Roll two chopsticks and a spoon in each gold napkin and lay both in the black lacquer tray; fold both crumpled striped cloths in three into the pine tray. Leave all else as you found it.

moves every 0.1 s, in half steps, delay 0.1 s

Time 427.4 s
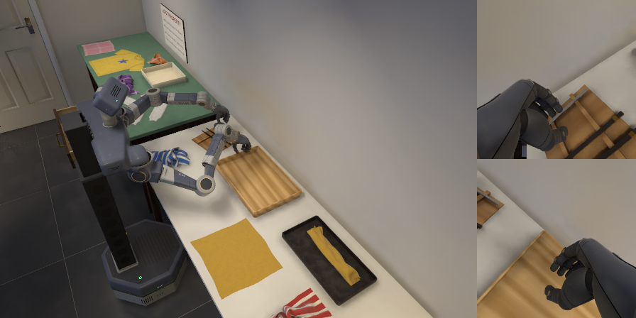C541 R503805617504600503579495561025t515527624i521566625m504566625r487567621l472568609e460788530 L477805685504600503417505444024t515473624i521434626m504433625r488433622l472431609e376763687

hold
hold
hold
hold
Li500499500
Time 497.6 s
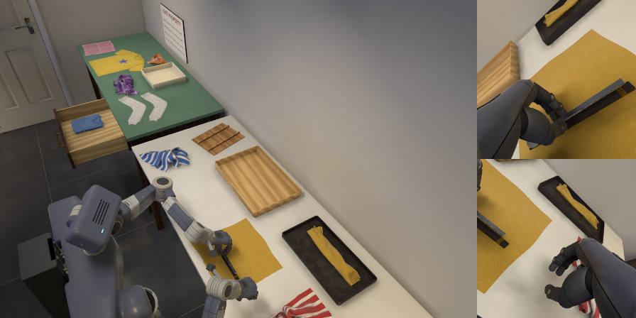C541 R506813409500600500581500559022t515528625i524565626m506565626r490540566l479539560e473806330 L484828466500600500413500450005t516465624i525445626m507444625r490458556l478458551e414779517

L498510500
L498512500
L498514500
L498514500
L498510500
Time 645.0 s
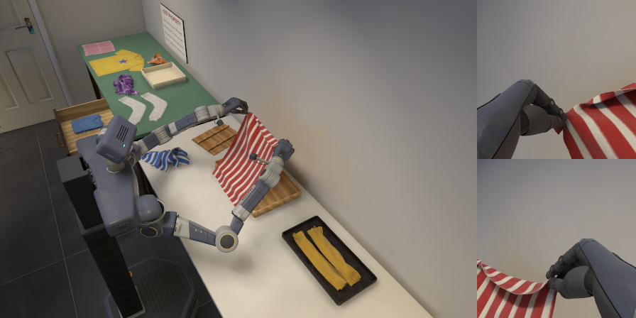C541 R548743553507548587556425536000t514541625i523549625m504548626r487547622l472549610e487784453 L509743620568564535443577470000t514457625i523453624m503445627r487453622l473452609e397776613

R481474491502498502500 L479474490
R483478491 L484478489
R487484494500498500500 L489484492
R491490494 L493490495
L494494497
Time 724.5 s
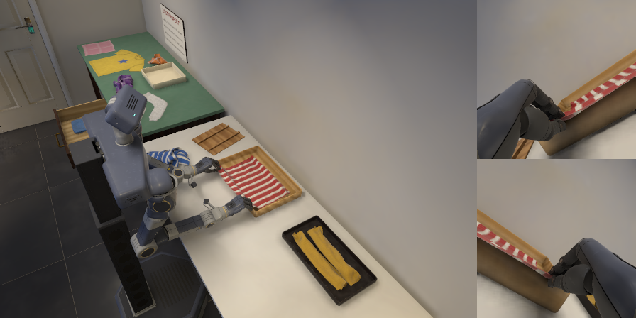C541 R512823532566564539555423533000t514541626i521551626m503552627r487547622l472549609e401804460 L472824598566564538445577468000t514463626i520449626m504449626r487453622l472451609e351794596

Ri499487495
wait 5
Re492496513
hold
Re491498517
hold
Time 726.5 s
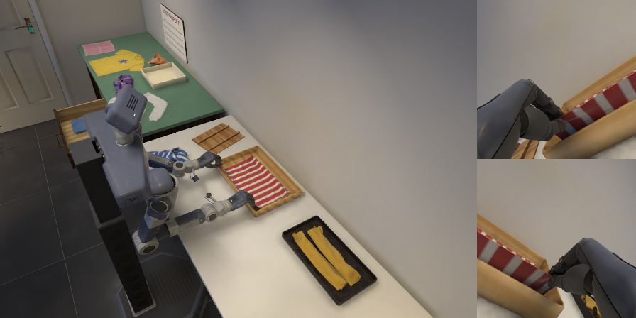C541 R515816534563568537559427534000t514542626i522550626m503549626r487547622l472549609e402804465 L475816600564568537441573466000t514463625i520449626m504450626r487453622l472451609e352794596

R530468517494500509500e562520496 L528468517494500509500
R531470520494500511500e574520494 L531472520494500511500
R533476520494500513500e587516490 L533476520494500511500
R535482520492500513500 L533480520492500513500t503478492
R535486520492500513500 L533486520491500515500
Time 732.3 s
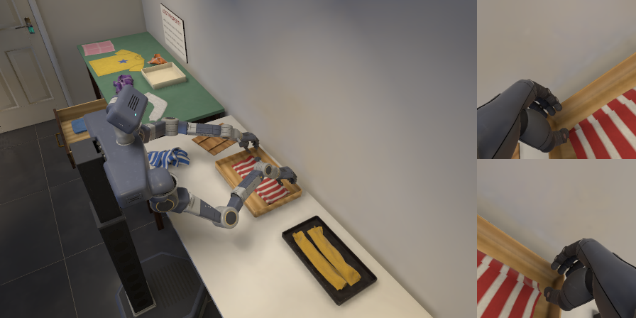C541 R562813563521597512584476549031t515524624i521570625m504570625r487570621l472572609e486783479 L521813628521597512416524452031t515476624i521430626m504431626r487430621l473429609e409765617

hold
R490496498t500498500i500502500m500502500r500502500l500502500 L491496494500498500500t500501500i500499500m500499500r500499500l500498500e499494504
R482492497500498500500t500497500m500503500r500503500l500503500 L479490490t500502500i500497500m500497500r500497500l500497500
R470486495498496502500i500502500 L466484486500498502500l500497500
R459480493497494504500m500501500 L455480480497496504500t500502500
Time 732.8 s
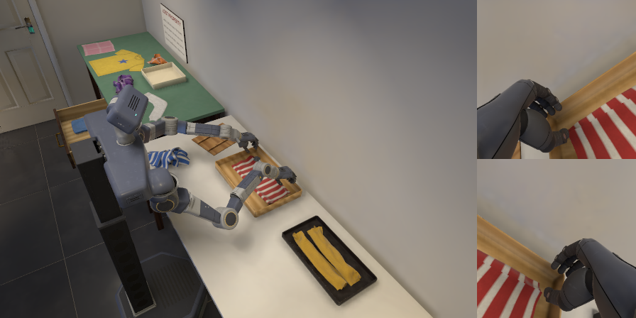C541 R560812563521597512584476549034t515523624i521571625m504571625r487572621l472573609e485784478 L519812628521597512416524451032t515477624i521429626m504429626r487429622l473427609e407764618

R449476491497492504500 L444478474497494504500
R443476490497490504500e493510481 L436476471497494504500e461504514
R439478492497490504500e493508481 L432478468497494504500e459502513
R438478494497490504500 L432478468497492504500e462502510
R440484494497490506500 L434484470497492506500e464506506
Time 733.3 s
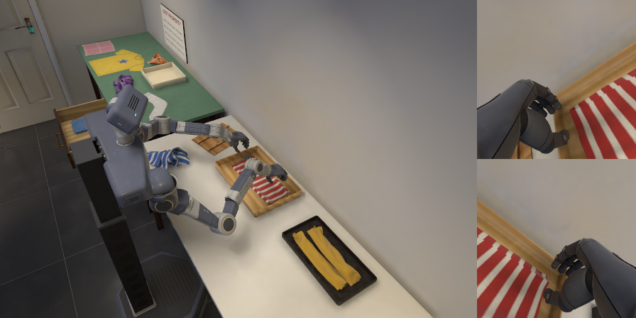C541 R547806561517598511580479556036t515522624i521572625m504572625r487573621l472574609e483787473 L504806621518598511418521446036t515479624i521427626m504428626r487427622l472425609e396766622

R442490494497490506500 L436490471497494506500e469506505
R444496495497492506500 L438498471497494506500e469508503
R446500497497492506500 L438502473495492505500e469510501
R441504500495490505500 L436504473495490507500e470512499
R437506501495488505500 L432506470495490507500e470514495
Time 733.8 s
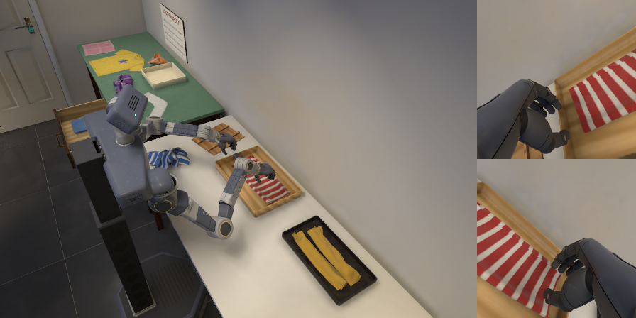C541 R531804560512599510576484563036t515522624i521572625m504572625r487573621l472574609e480790471 L487804613513599509422516440036t515479624i521427626m504428626r487427622l472425609e386768623

R435508503495488507500 L430508468495490507500e466514494
R435510501493488507500 L428510467495490507500e466514494
R435510503493488507500 L430510470495490507500e467514492
R437512503495488507500 L434512472495490507500e467514492
R443512502495488505500 L438512473493492507500
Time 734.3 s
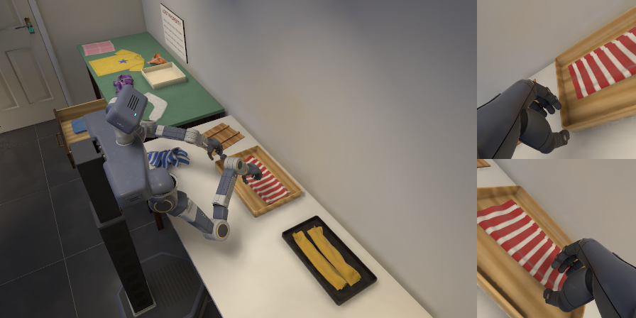C541 R514807561506600505569492572036t515522624i521572625m504572625r487573621l472574609e476793471 L468807605507600506427509432036t515479624i521427626m504428626r487427622l472425609e376772621

R447510501493490505500 L442510474495492507500
R455508502495492505500 L451508477495492505500
R461508501495492503500 L461508481495494505500
R473504502498494502500 L470506487497496504500
R484502499498496502500 L481504491
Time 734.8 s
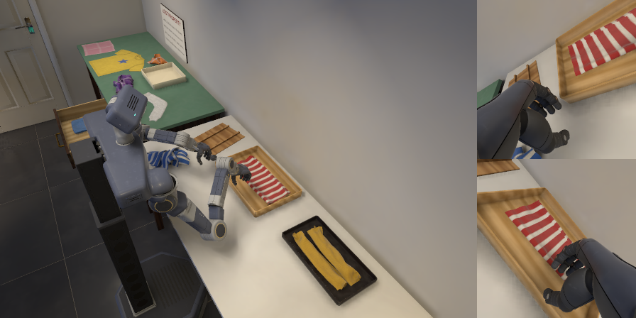C541 R500810562501600501563499578036t515522624i521572625m504572625r487573621l472574609e473795472 L453810599501600501432502427036t515479624i521427626m504428626r487427622l472425609e368776618

R492502499 L491500494500498502500
hold
hold
hold
R498498498
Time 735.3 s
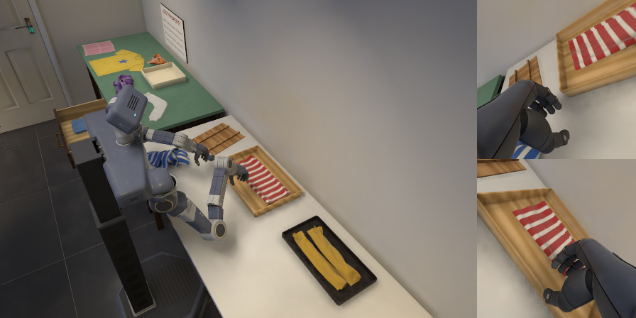C541 R498811562500600500561500579036t515522624i521572625m504572625r487573621l472574609e473795472 L451810598500600500433500425036t515479624i521427626m504428626r487427622l472425609e367777618

L498500498 B497504500
Le501494504 B491510500
B485518500
B479526500
B473533500
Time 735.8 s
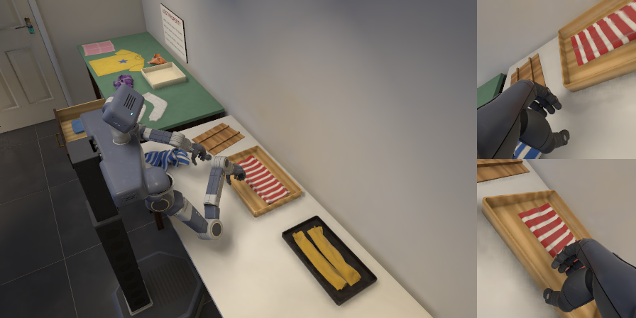C541 R492811564500600500561500579036t515522624i521572625m504572625r487573621l472574609e468795474 L445810600500600501433500426036t515479624i521427626m504428626r487427622l472425609e362776620

B468538499
B465543499
B462547500
B459550500
B457552500
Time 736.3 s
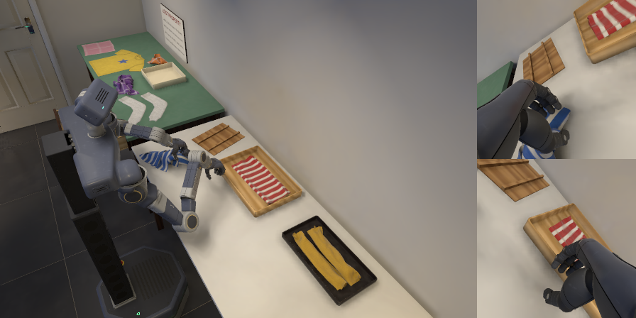C541 R464811574500600500561500579036t515522624i521572625m504572625r487573621l472574609e442795483 L417810611500600500433500426036t515479624i521427626m504428626r487427622l472425609e336776630

B457553499
B457552499
B457551500
B459549500
B462546500
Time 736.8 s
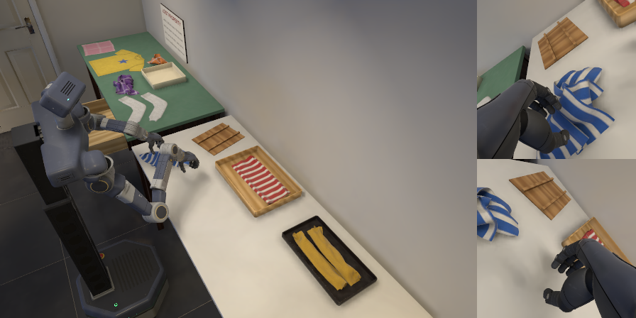C541 R429810587500600500562500579036t515522624i521572625m504572625r487573621l472574609e407795496 L382810624500600500433500426036t515479624i521427626m504428626r487427622l472425609e301776642

B466542499
B470537500
B475530500
B481523500
B487517499
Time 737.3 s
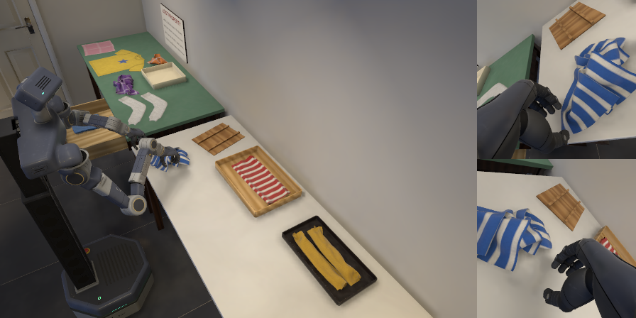C541 R404810596500600500562500579036t515522624i521572625m504572625r487573621l472574609e381795506 L357810633500600500433500426036t515479624i521427626m504428626r487427622l472425609e275776652

B492509500
hold
hold
hold
hold
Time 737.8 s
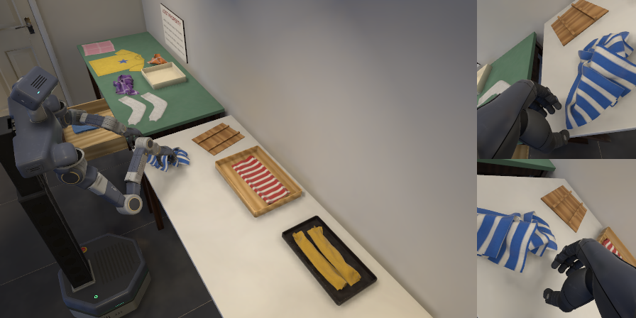C541 R401811597500600500562500579036t515522624i521572625m504572625r487573621l472574609e375795507 L354810634500600500433500426036t515479624i521427626m504428626r487427622l472425609e270776654

hold
hold
hold
hold
R493508503498498500500 L498508500500504502500
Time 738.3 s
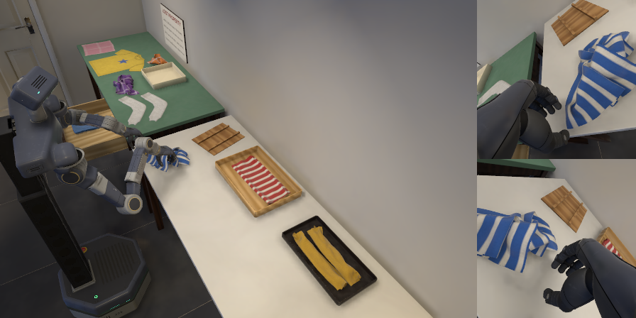C541 R401810597500600500562500579036t515522624i521572625m504572625r487573621l472574609e376795508 L353810634500600500433500426036t515479624i521427626m504428626r487427622l472425609e270776654

R486518512496494501500 L498518502499510504500
R476530520493490503500 L495530505497514506500
R471540528491488503500 L495540507497520508500
R468548531492488501500 L494546509496522510500
R471548529492488501500 L495548507496520510500
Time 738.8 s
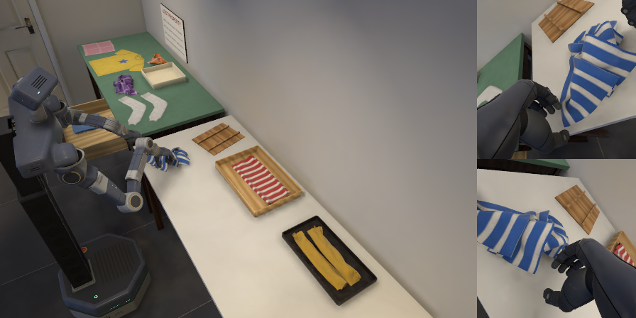C541 R395818602499600494555506583036t515522624i521572625m504572625r487573621l472574609e375795510 L353818635495600498424495435036t515479624i521427626m504428626r487427622l472425609e265775654

R476544522494490501500 L495546503499516508500e491490505
R484538513496492501500 L497538504499512506500e495494503
R491530505 L498530500e498502500
R496524499 L498524498500502500500e499506496
R498520498500500500500 L498520498
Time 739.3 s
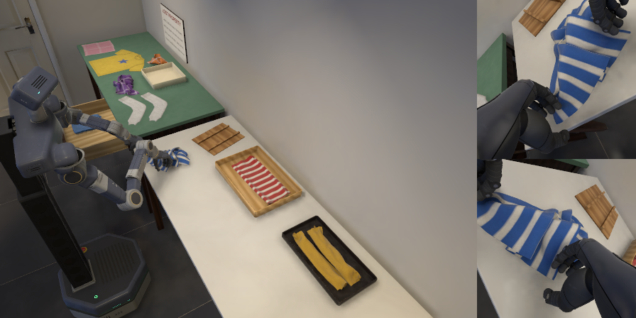C541 R391829607499599489549510586036t515522624i521572625m504572625r487573621l472574609e374795514 L352829637489599498418489444036t515479624i521427626m504428626r487427622l472425609e263774654

R499520496 L500518498
R498518498 L500516498
R500514498 L498514498
R500508498 L498510498
R498504498 L498506498
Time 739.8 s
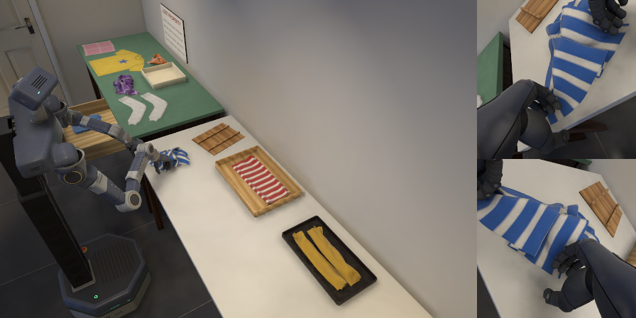C541 R391834607498599489549511586036t515522624i521572625m504572625r487573621l472574609e372797513 L352834637489599498418490444036t515479624i521428626m504428626r487427622l472425609e262775653

R498504498 L498504498
hold
Ri500501501 Li501500500
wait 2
R499502494 Li500499500
R499502492498502500500 L497502495
R498502489
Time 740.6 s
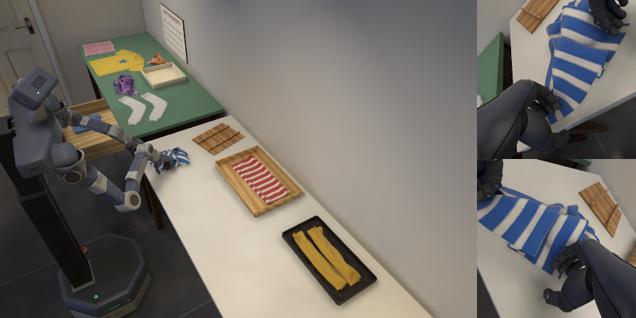C541 R391834607499599489549510586036t515522624i521572626m504572625r487573621l472574609e372797513 L352834637490599498418490444036t515479624i521428625m504428626r487427622l472425609e262776653

R498502486500504500500i500501500 L497500495
R497502481500506502500 L495500495
R497502479498506502500
R496502473498508500500 L493500495
R498502467498512500500 L493502495
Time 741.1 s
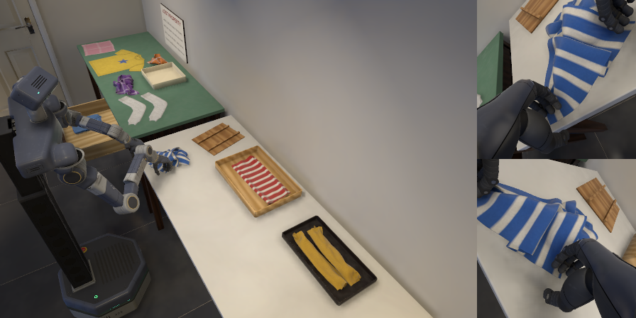C541 R390834604498599489553510584036t515522624i521573626m504572625r487573621l472574609e370799511 L351834636489599498418490444036t515479624i521427625m504428626r487427622l472425609e261776652

R496502465500514500500 L493502495500502502500
R496502463500514500500e482512477 L491500494
R495502461498516502500 L491502494500502500500
R495502459498516502500i500499500 L491502494500502500500i500501500
R493502458498516500500 L491502494
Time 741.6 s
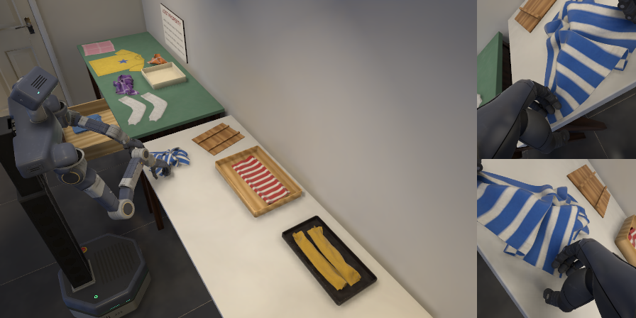C541 R390834595497599490563510577036t515522624i521573626m504572625r487573621l472574609e365802505 L350834635489599498417490445036t515479624i521427625m504428626r487427622l472425609e260775652

R493502460498516500500 L491500494500502502500
R492502462500516502500 L489500492
R492502464500514502500 L489502492500502500500
R490502466498514500500 L491502494500504500500
R487502467498514500500 L491500494
